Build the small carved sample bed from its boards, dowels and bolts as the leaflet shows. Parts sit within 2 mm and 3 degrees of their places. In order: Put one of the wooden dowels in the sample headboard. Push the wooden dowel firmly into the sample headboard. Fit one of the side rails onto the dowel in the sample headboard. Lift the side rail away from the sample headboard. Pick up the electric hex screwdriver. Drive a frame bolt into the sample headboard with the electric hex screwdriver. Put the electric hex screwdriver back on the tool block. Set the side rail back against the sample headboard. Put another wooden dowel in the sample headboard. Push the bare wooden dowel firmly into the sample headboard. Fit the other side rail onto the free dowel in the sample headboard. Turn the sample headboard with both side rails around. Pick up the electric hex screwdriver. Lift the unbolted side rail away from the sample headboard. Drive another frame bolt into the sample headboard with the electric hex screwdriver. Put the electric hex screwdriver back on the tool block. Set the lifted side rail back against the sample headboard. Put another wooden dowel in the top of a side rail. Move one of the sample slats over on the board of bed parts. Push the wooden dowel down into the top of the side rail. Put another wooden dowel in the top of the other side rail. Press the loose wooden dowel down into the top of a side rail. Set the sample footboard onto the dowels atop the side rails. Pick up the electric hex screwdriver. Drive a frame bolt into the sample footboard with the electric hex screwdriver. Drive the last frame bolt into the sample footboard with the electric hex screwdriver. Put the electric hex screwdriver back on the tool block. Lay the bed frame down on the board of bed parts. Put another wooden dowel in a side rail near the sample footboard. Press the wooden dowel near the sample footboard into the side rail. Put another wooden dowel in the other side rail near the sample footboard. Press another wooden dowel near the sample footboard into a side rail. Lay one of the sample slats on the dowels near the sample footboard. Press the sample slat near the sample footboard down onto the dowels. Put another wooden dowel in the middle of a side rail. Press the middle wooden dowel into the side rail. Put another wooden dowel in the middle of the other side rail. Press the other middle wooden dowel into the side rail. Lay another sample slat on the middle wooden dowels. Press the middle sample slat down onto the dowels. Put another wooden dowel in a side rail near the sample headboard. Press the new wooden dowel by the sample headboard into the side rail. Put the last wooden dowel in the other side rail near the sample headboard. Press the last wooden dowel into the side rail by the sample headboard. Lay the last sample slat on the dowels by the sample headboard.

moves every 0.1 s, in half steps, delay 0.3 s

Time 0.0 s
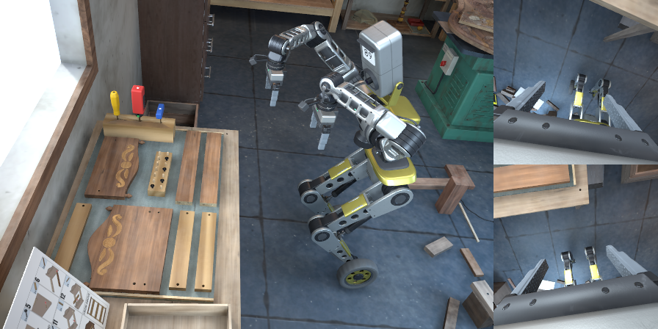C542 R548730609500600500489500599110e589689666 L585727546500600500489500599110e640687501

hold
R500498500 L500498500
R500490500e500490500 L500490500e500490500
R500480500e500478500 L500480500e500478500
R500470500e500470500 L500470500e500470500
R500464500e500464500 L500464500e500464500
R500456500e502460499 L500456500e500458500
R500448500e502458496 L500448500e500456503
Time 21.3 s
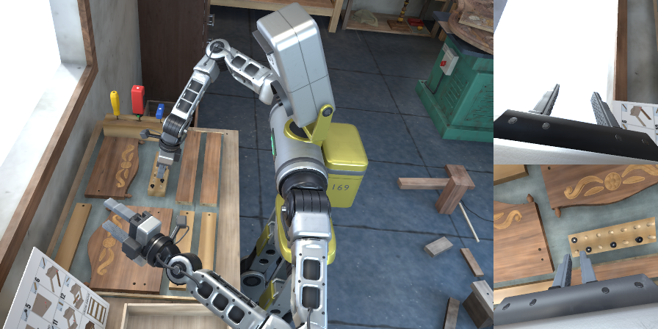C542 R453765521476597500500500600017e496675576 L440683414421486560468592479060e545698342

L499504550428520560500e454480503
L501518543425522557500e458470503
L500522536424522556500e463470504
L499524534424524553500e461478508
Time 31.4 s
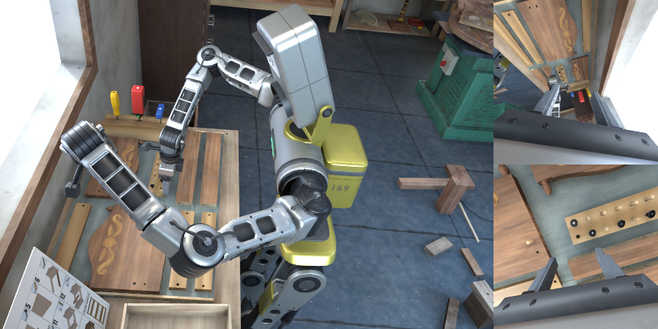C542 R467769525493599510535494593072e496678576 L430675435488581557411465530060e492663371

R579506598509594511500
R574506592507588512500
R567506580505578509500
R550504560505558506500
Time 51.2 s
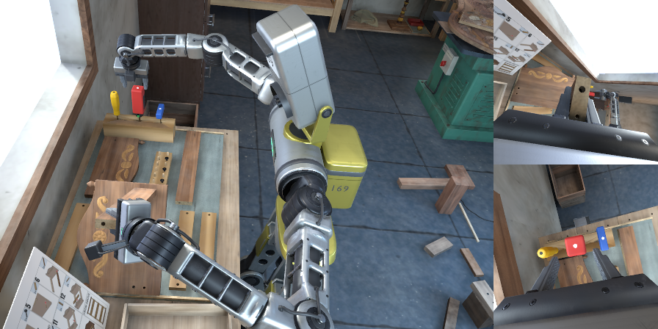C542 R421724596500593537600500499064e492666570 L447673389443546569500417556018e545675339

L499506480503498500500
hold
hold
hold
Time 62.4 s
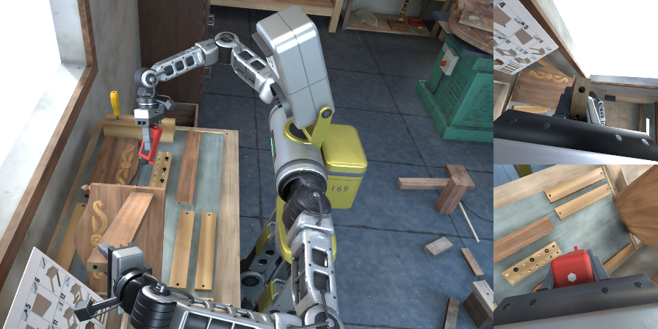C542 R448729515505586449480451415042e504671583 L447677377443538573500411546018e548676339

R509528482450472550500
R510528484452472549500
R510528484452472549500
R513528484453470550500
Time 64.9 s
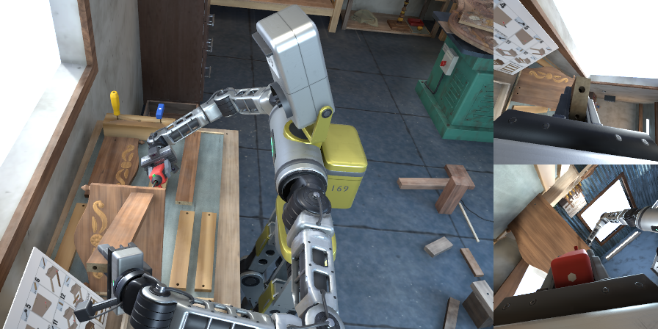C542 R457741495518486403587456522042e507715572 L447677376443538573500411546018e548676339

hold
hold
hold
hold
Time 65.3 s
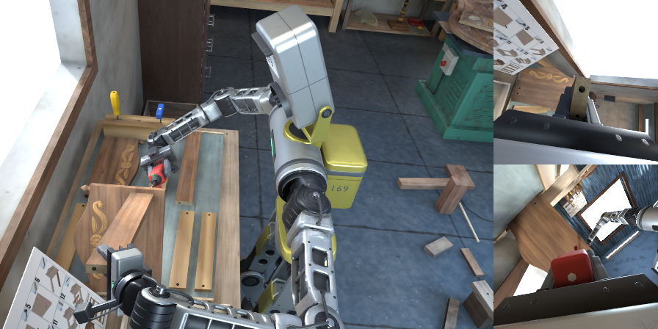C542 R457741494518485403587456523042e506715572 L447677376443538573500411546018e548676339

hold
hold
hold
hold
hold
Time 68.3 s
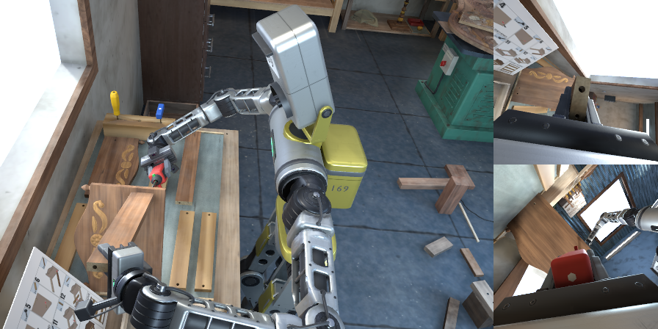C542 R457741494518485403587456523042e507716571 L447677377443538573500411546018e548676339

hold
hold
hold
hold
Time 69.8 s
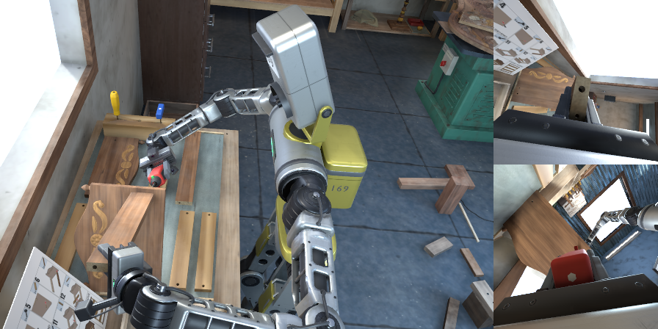C542 R457739491518485403587456523042e506716571 L447677376443538573500411546018e548676339

R500492487
R502492486
R502492486
R502492486
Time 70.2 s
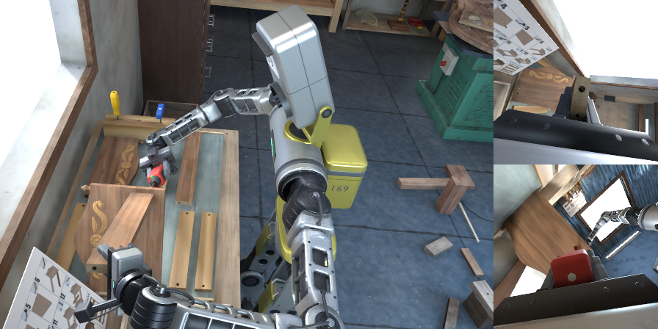C542 R457739491518485403587456523042e506716571 L447677376443538573500411546018e548676339

R502490486
R500490484
hold
hold
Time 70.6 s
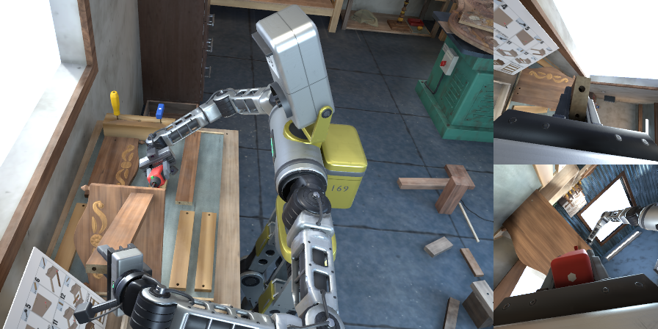C542 R457739490518485403587456523042e506716571 L447677376443538573500411546018e548676339

R502492486
hold
R500492484
hold
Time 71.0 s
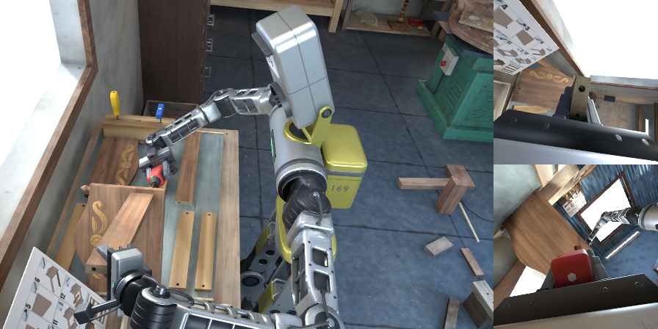C542 R457739490518485403587456523042e506716571 L447677375443538573500411546018e548676339

R502490486
R502490486
hold
R500492484
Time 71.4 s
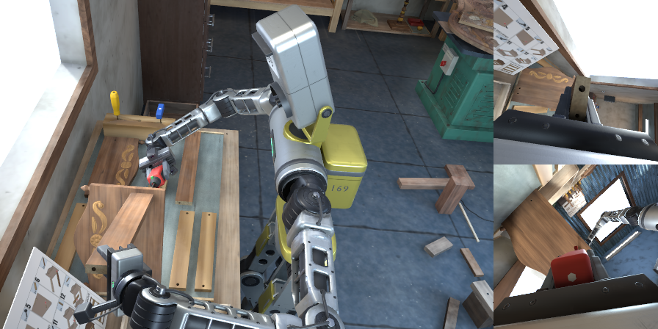C542 R457739490518485403587456523042e506716571 L447677375443538573500411546018e548676339

hold
R500490484
hold
hold
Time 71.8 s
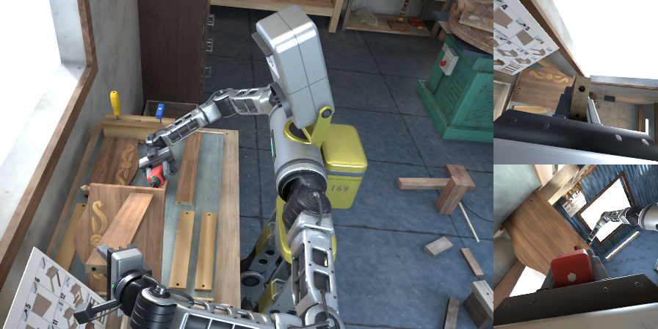C542 R457738490518485403587456523042e506716571 L447677375443538573500411546018e548676339

R500492484
hold
R502490483
hold
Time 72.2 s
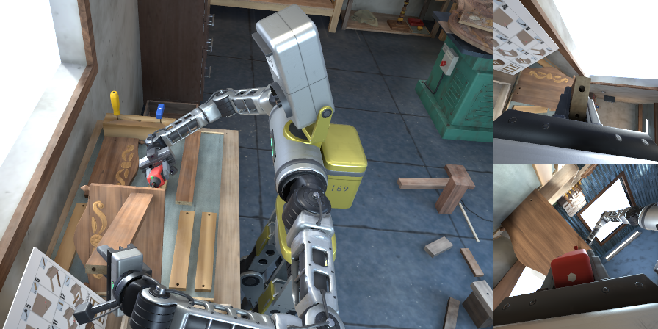C542 R457738490518485403587456523042e506716571 L447677375443538573500411546018e548676339

hold
R502492486
hold
hold
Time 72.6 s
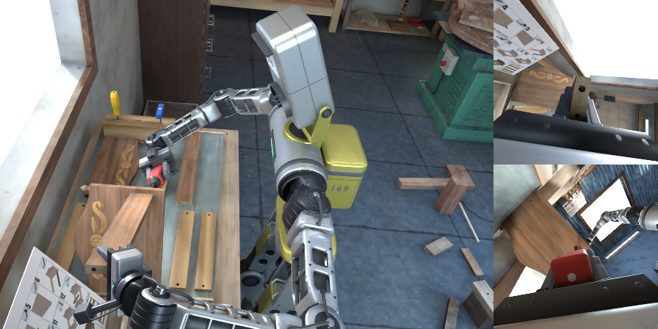C542 R457738489518485403587456523042e506716571 L447677375443538573499411546018e548676339

R500492484
hold
hold
hold
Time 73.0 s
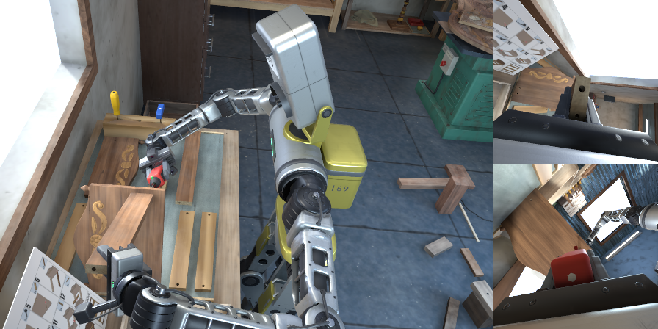C542 R457738489518485403587456523042e506716571 L447677375443538573500411546018e548676339

R502490486
hold
hold
R500492484
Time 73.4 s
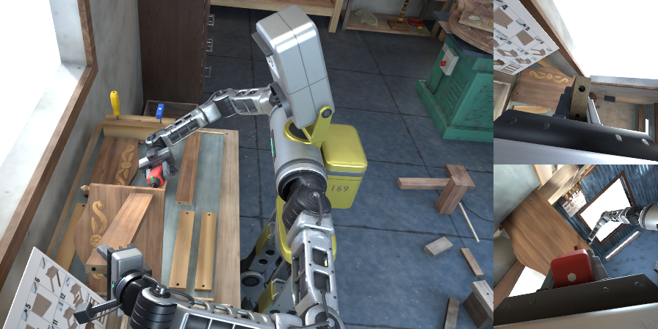C542 R457738489518485403587456523042e506716571 L447677375443538573500411546018e548676339

hold
hold
hold
hold
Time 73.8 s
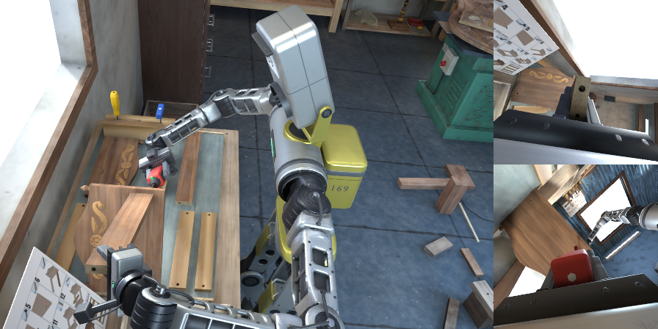C542 R457738489518485403587456523042e506716571 L447677375443538573500411546018e548676339

hold
hold
R502492486
hold
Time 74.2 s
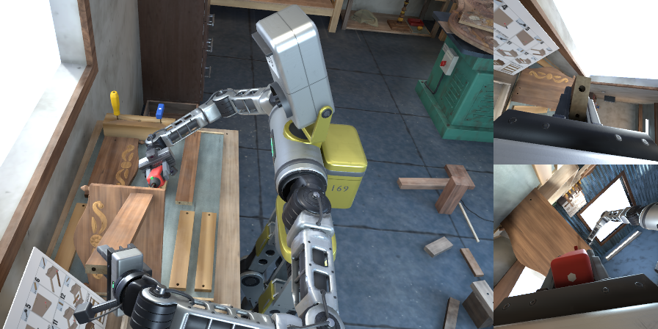C542 R457738489518485403587456523042e506716571 L447677375443538573500411546018e548676339

R502492486
hold
hold
R502492486
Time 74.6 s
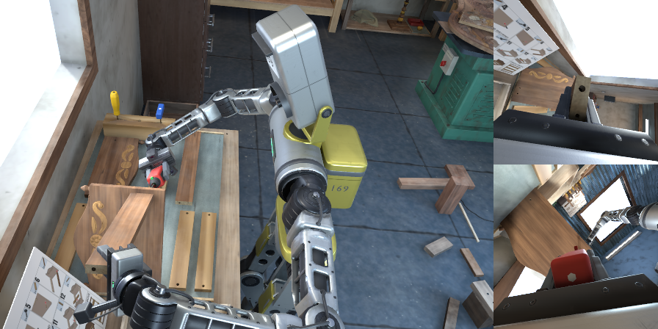C542 R457738488518485403587456523042e506716571 L447677375443538573500411546018e548676339

hold
R502492486
hold
R502492486
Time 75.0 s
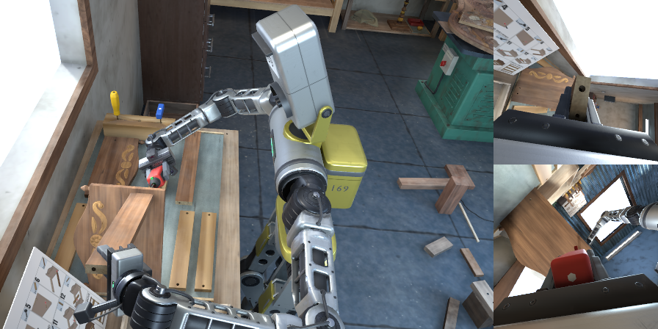C542 R457738488518485403587456523042e506716571 L447677375443538573500411546018e548676339

hold
R500492484
hold
hold
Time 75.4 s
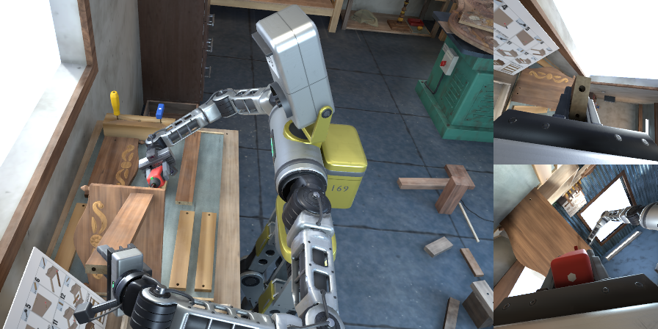C542 R457738488518485403587456523042e506716571 L447677375443538573500411546018e548676339

hold
hold
hold
hold
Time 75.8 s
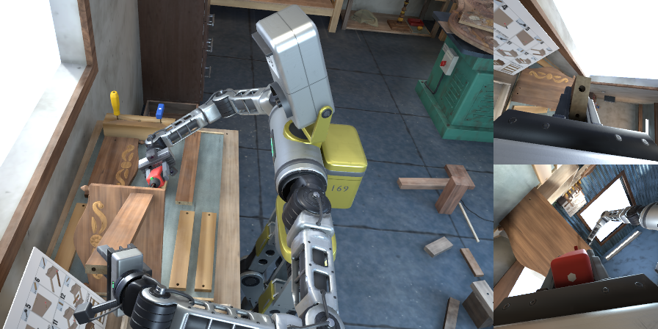C542 R457738488518485403587456523042e506716570 L447677375443538573500411546018e548676339

hold
hold
R502492486
R500490484
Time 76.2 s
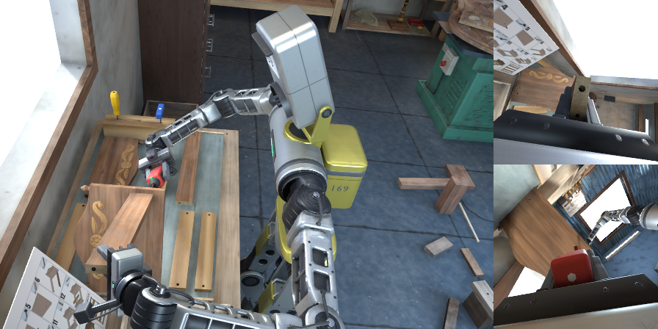C542 R457737488518485403587456523042e506716570 L447677375443538573500411546018e548676339

R500490484
R500490484
R502490483
hold
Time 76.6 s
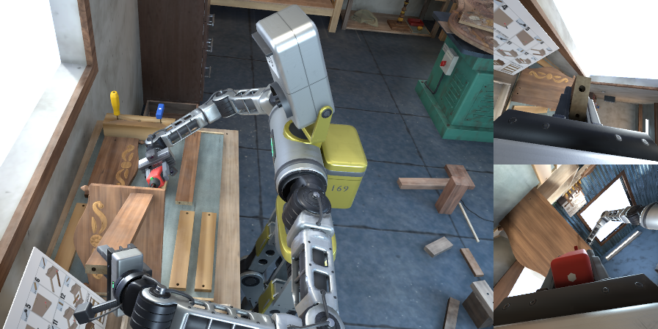C542 R457737488518485403587456523042e505716570 L447677375443538573500411546018e548676339

hold
hold
R505492483
hold
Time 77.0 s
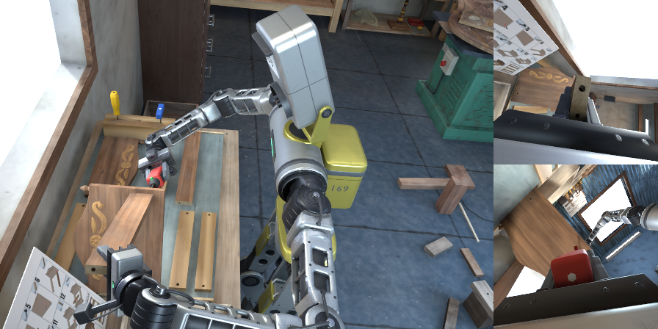C542 R456737487517486402589459521042e506716571 L447677375442538573499411546018e548676339

hold
hold
R504492486499496493500
R504492486501498494500
R504494489500500497500
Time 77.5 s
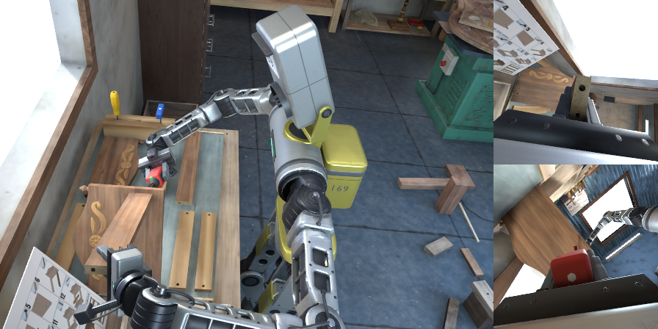C542 R456737487516486402589459521042e506716571 L447677375442538572499411546018e548676339

R504494492500502500500
R503496497498504501500
R501498502498504504500
R500504513498504504500
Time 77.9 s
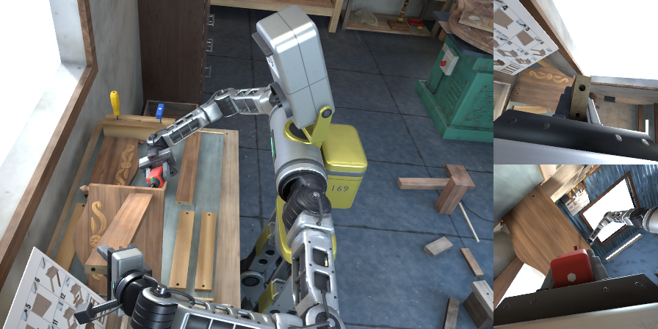C542 R457737487515486402590461519042e507716572 L447677375442538573500411546018e548676339

R502508524
R500514536
R501520540
R502516534
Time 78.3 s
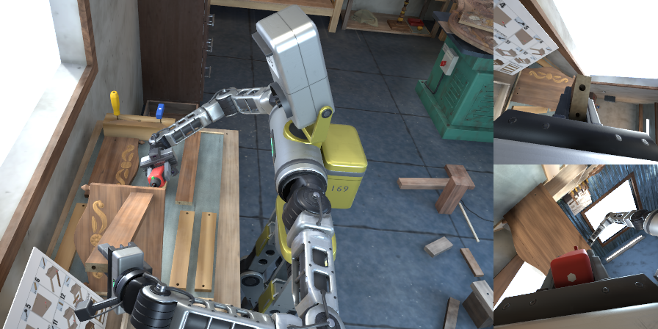C542 R457738490513486402591462517042e509716573 L447677377443538573500411546018e548676339

R502510524
R502504512
hold
hold
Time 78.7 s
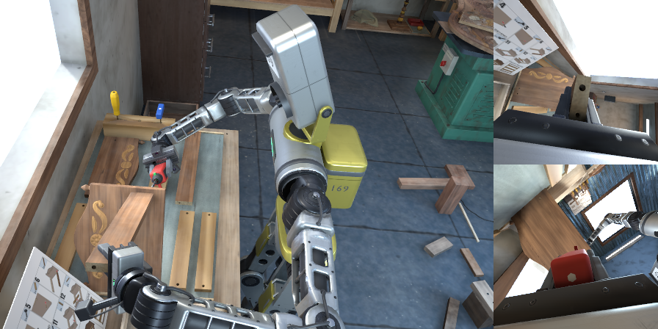C542 R457742498513486402591462517042e510716574 L447677377443538573500411546018e548676339

R494496515510500502500
R488494536521498504500
R480488562536496507500
R474484585549494510500
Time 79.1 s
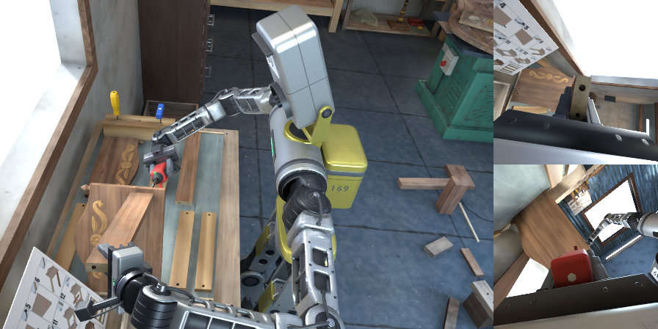C542 R457742499513489401591462516042e510715575 L447677377443538573500411546018e548676339

R467480606558492512500
R463478617564492513500
R461476621566492511500e480428511
R460476622566492511500e474432500
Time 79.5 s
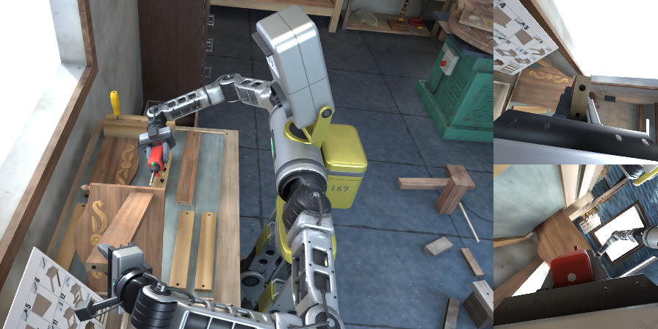C542 R451739518517525405593465507042e509702582 L447677377443538573500411546018e548676339

R459474625567490513500e473440491
R461474627567490513500e472442487
R459472628567492513500
R459468628567492513500
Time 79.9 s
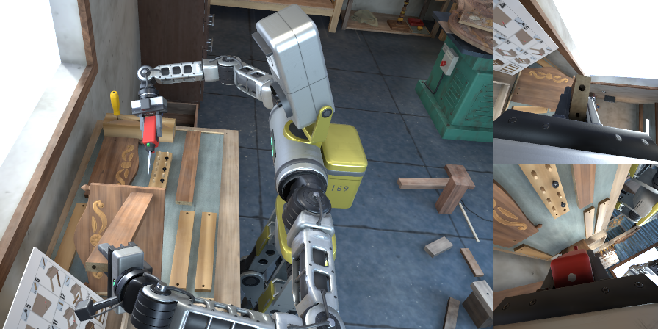C542 R442734545517570431596473497042e504687582 L447677377443538573500411546018e548676339

R457466629568490512500
R456466630568490512500
R457466629567490513500
R459468625564490513500
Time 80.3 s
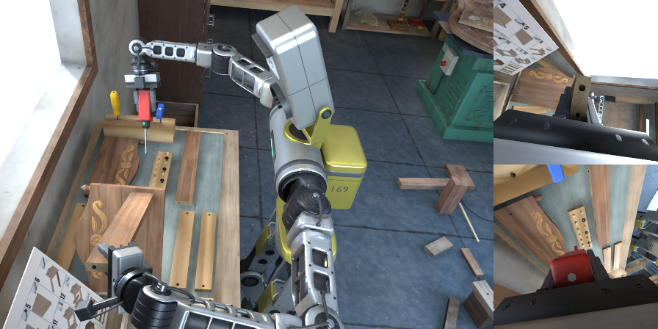C542 R433728574512596476599485492042e498676578 L447677377443538573500411546018e548677339

R464482606554492510500
R471498579543492506500
R482514548529494505500
R489520522515496503500
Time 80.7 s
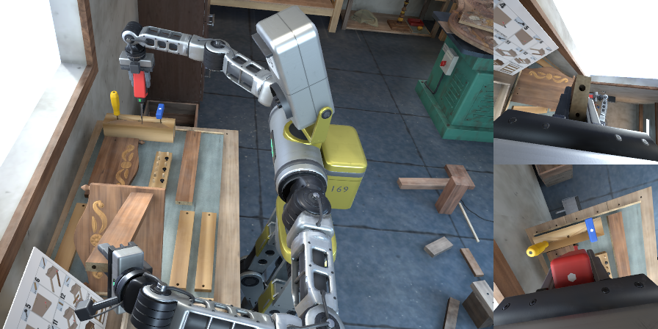C542 R425721601504597522600498494042e492671571 L447677377443538573500411546018e548677339

R496514508
hold
R500500497
hold
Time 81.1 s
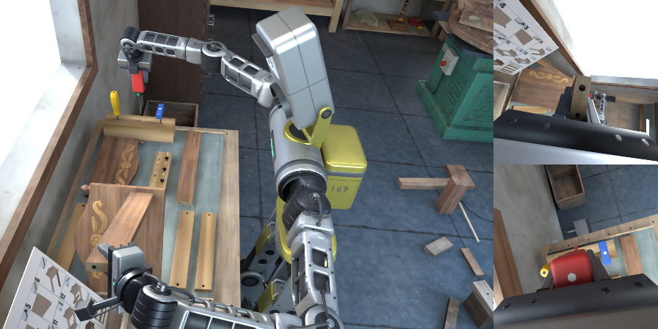C542 R422725608501593536600501497042e491673570 L447677377443538573500411546018e548677339

hold
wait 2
R499500493
R498504488
R499510486
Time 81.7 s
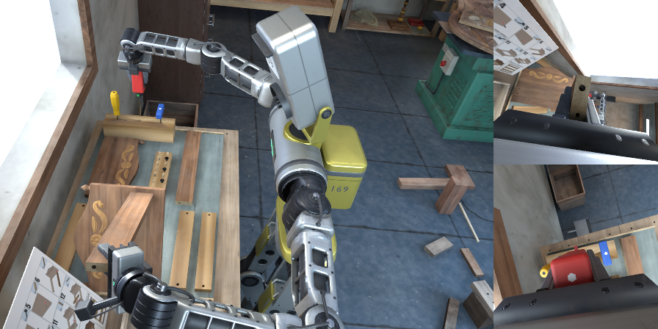C542 R422725608501593536600500497042e491673570 L447677377443538573500411546018e548677339

R499514486
R498516488
R499514493
R499512496
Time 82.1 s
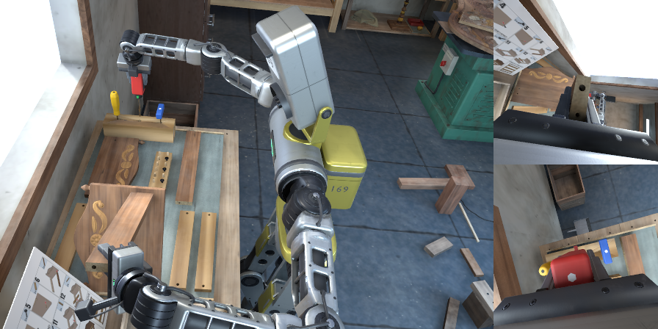C542 R421727605501593536600500497042e492674571 L447677377443538573500411546018e548677339

R500510497
R502508499
R500504500
hold
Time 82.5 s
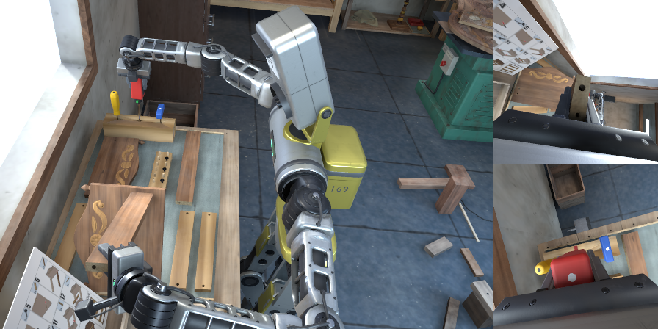C542 R421731605501593536600500497042e492676571 L447677377443538573500411546018e548677339

hold
hold
R502508499
R502522499
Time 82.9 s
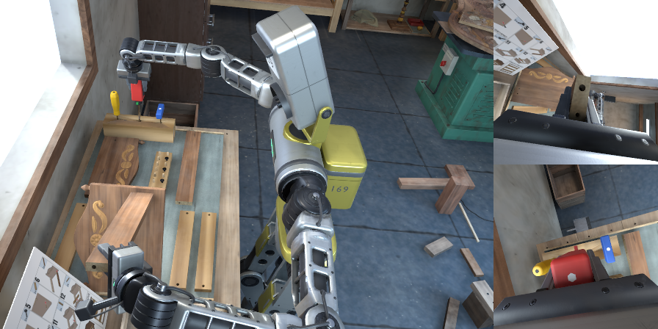C542 R421732605501593536600500497042e491676571 L447677377443538573500411546018e548677339

R500536500
R500546500
R499546498
R500538500
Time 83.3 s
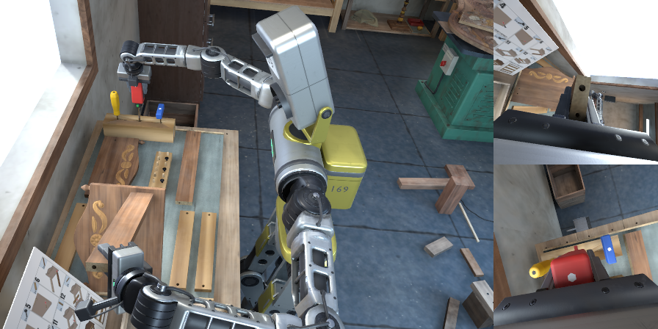C542 R421737605501593536600500497042e491678570 L447677377443538573500411546018e548677339

R500522500
R500510500
R500504500
hold
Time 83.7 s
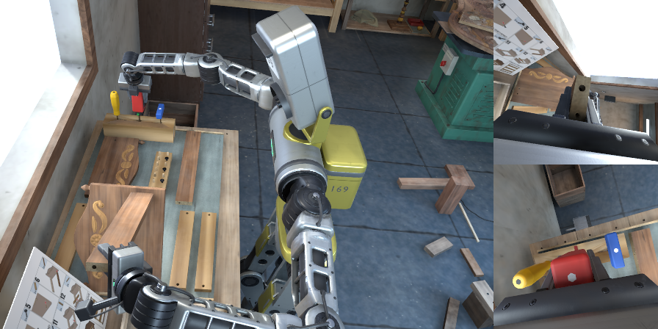C542 R421746605501594535600500497042e490683569 L447677377443538573500411546018e548677339

hold
L500496513494500499500
L501490530492500499500
L500484554486500498500
L500480574479502499500
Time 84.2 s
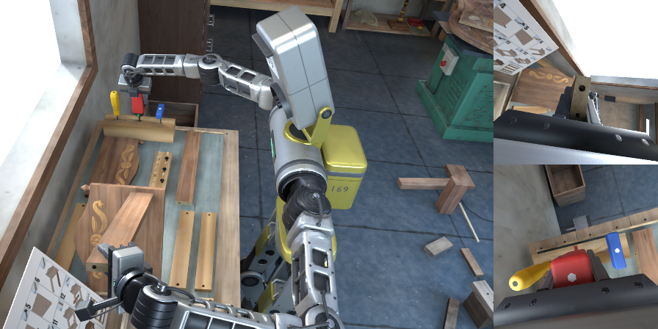C542 R421746605501593535600500497042e490683569 L447677377443538573500411546018e548677339

L500478590476502499500e467478506
L499482598474502500500e453470509
L499486601473502498500e446462513
L499490601473502498500e435462519
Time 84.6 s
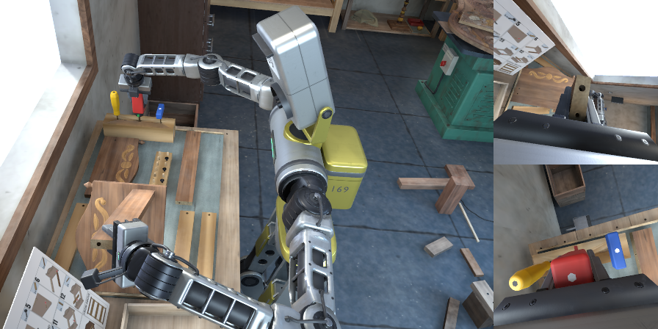C542 R421746605501594535600501497042e490683569 L447672391442546567500418557018e543674339

L499496604473502498500e429456526
L499502604473502498500e425450534
L499508604473500498500e424442546
L500512602473500498500e424440556
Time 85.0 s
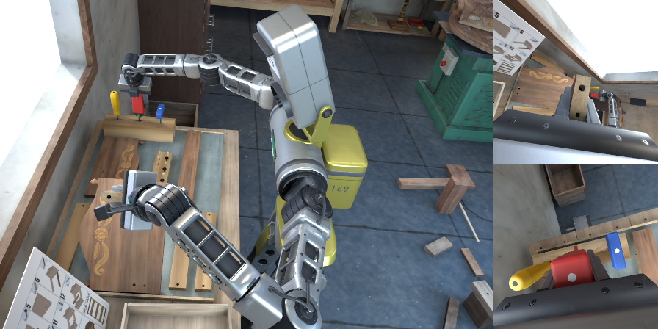C542 R421746605501594535600501497042e490683569 L447668413442559557500430572018e529665343

L499518601473502498500e426440567
L499524601473502498500e427440579
L498530599473500498500e430444589
L498534597475500497500e436450600
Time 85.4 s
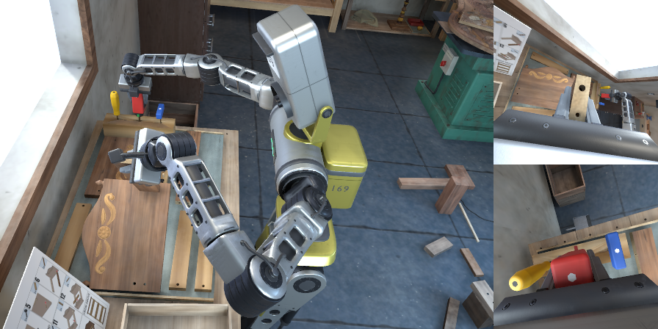C542 R421746605501594535600501497042e490683569 L447669440442570542500448586018e512652356

L498538594475500497500e445458608
L498544594475500497500e450466614
L497548592475500497500e456478620
L503546593478502498500e465488620
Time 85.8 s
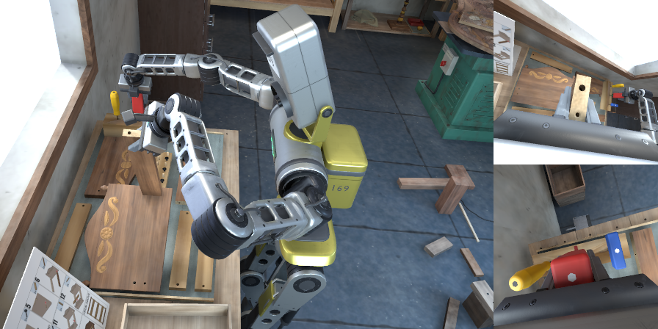C542 R421746605500594535600501497042e490683569 L448674459442576529500464593018e499640378

L502548586480500498500e475498615
L501546578480500498500e482506609
L503540564485500497500e490510590
L503530549490502498500
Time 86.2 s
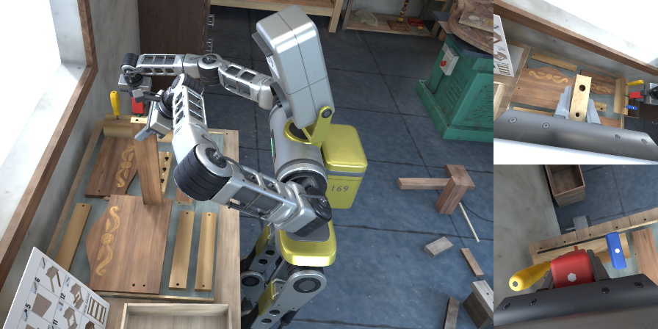C542 R421746605501594535600500497042e490683569 L447685480442581512500485599018e491636405

L503518533493500498500
L503510523
L503504516500500497500
L503502510500502497500
